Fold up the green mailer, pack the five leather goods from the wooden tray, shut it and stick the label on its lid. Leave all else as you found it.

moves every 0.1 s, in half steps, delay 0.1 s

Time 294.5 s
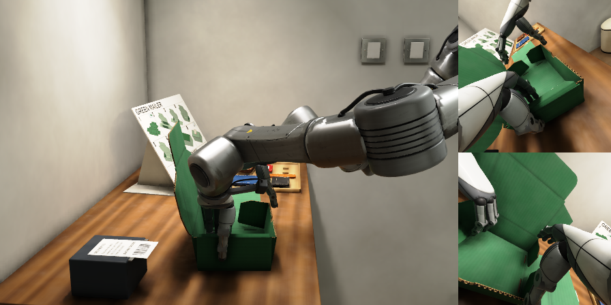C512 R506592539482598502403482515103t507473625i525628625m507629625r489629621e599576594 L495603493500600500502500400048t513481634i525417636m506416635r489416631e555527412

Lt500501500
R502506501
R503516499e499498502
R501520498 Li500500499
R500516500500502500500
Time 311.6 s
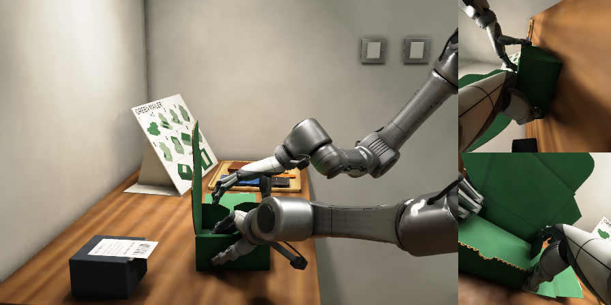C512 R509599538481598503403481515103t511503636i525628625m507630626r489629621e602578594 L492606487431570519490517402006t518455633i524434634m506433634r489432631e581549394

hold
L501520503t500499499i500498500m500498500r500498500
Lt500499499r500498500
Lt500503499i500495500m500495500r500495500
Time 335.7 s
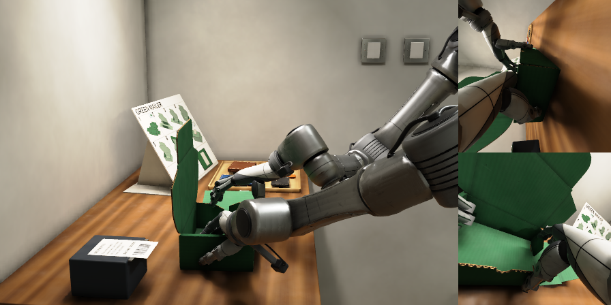C512 R506599532483598508413481546103t511503636i525628625m506633624r489629621e595576580 L486606488433570525481516403005t518455633i525435634m506433634r489431631e567531397

Rt500499500 Lt501485494r500502500
Rt500498499 Lt501485494
Rt500498499 Lt501485494
Rt500498499 L503520502t501485494r500502499
L503524502t501485494
L503526502t501485494
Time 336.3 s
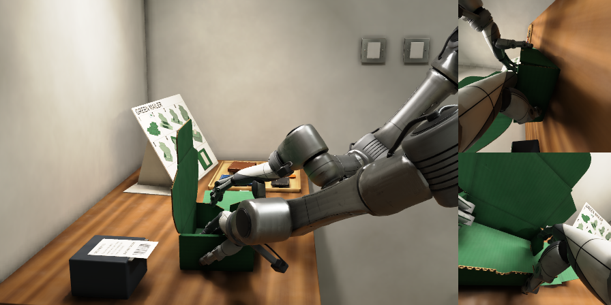C512 R506599532483598508413481546103t510501635i525628625m507633624r489629621e595576580 L486606488433570525481516403005t518455633i525435634m506433634r489432631e567531397

L503528502t501485494
Lt501485494
Lt501485494
Lt501484494
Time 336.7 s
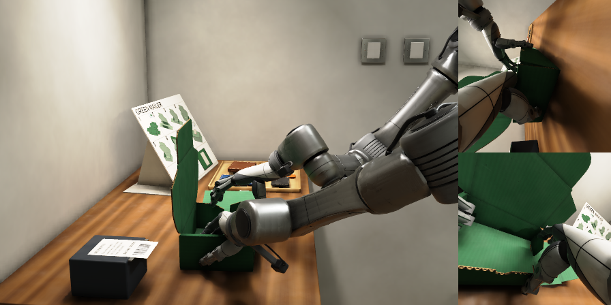C512 R506599532483598508413482546103t510500635i525628625m507633624r489629621e595576580 L486606488434571525481517403005t518456633i525435634m506434634r489432631e566530397

Lt501484494
Lt501484494
Lt501484494
Lt501489497i499504499m500502500r500501500
Lt500497499i500501500m500501500
L502522501t500500499i500499500m500499500r500499500
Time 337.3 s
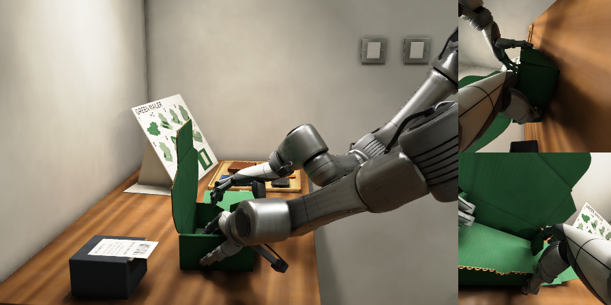C512 R506599532483598508413481546103t510500635i525628625m507633624r489629621e595576580 L486606488434571525481517403006t517456634i524435634m506434634r489432631e566530397

L502520501t500500499
L500516500t500500499i500499500m500499500r500498500
R501502503 L500516500i500498500m500498500
Lt500502500i500496500m500496500r500496500
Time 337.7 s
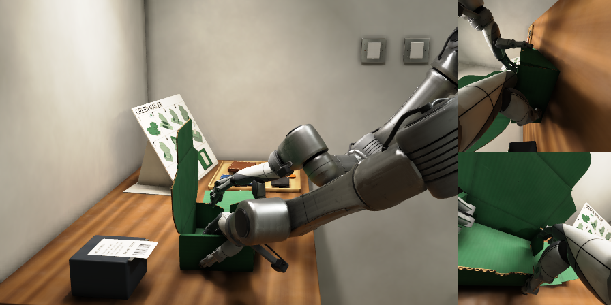C512 R506599532483598508413481546103t510500635i525628625m506633624r489629621e595576580 L486607488435572525481517403009t517459633i524434634m506433634r489431631e565529398

Lt498510500i500491500m500492500r500493500
Lt497517501i500486501m500489501r500490500
Li500487501m500491501r500492500
Li500494500m500496500r500496500
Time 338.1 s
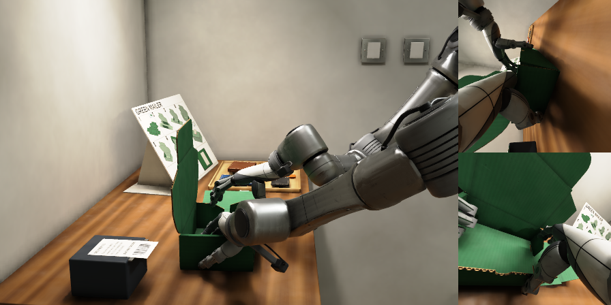C512 R506599532483598508413481546103t510500635i525628625m506633624r489629621e595576580 L486607488435572526481517403028t515468634i524424635m506424635r489423631e565529398

L501514498i501500500r500500501
L501510498i500503500m500502500r500502500
L500506500i500503501
L500502500i500503500
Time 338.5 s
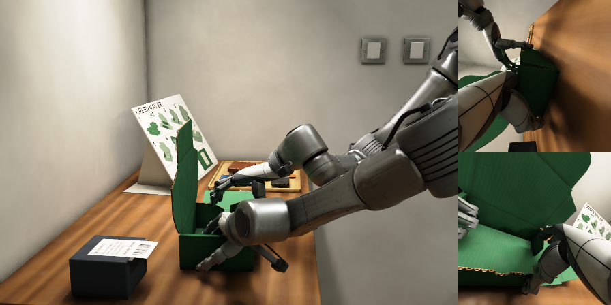C512 R506599532483598508413481546103t510500635i525628625m506633624r489629621e595576580 L486607488435572525481517403040t514476634i525419635m506421635r489420632e566529397

L500498500r500501500
L500496500
Rt500499500 L502494501
Rt500498500 L502492501
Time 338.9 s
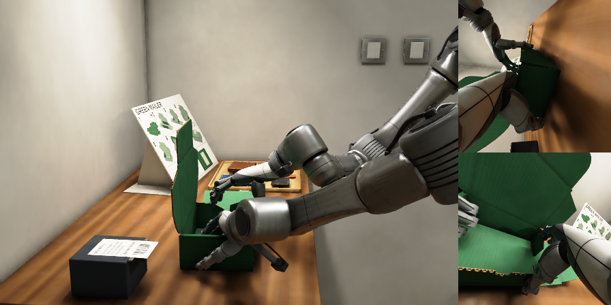C512 R506599532483598508413481546103t510500635i525628625m506633624r489629621e595576580 L486606488434571525481516403038t514476634i525422635m506422635r489422631e567531397

L502490501
Rt500498499 L502492501
L503492502
hold
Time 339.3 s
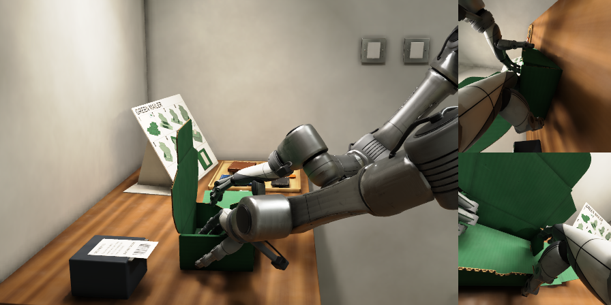C512 R506599532483598508413481546103t510498635i525628625m506633624r489629621e595576580 L486605488433570525481516403038t514476634i525422635m506422635r489422631e568531396

hold
R501500503 L502496501r500499500
R501484503 L502480501t499504500i500496500m500496500r500496500
R502466504 L502460504t499505500i500495500m500495500r500495500
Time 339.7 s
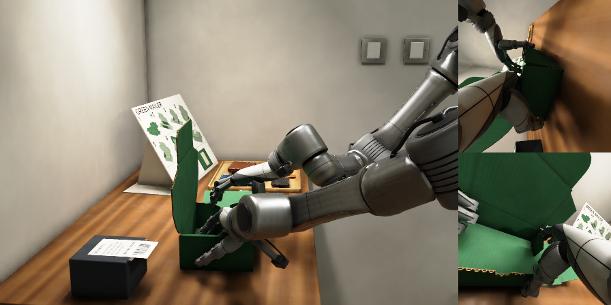C512 R506599532484598508413482546103t510497634i525628625m506632625r489629621e595576580 L486604488433570525481516403038t514477634i525422635m506422635r489421631e568531395

R510444510 L505444503
R518432522500496500500 L505436503
R519440539500474500500e501488563 L505438503
R517454551499450502500e516488604 L508448507501498498500
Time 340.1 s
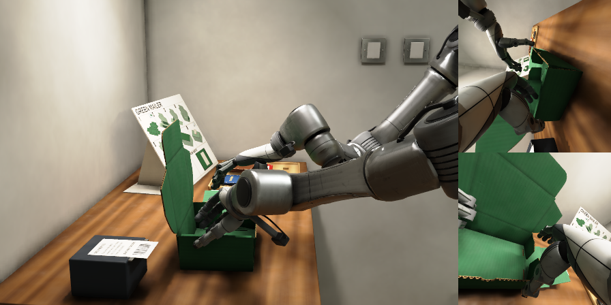C512 R508587535483598507412482543103t510497634i525628625m507630626r489629621e593574581 L486592487433570525481516403048t513481634i525417635m506417635r489417631e569527392

R517462558499440502500e526484619 L516466516503482490500
R518462557499438502500e529476618 L525478521508464482500
R517464554498438503500e532466617 L528484516513452477500
R516464556496436502500 L528484516514448476500
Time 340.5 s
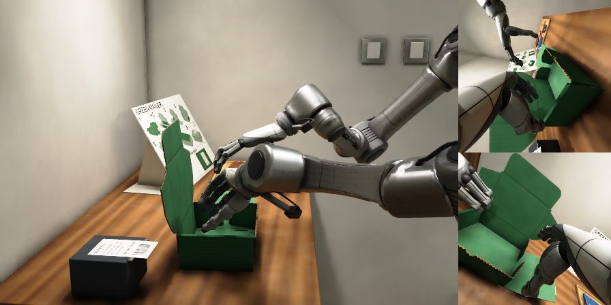C512 R511579547481598499402481501103t510497634i525628625m507630626r489629621e598571605 L490585490437575517499521402048t513481634i525417635m506417635r489417631e576538391

R517468558496434502500 L528484519512446475500
R516472560496434502500 L527484520512446475500
R516476560496434502500 L528488519512446475500
R517478558496436502500 L528490519512448475500
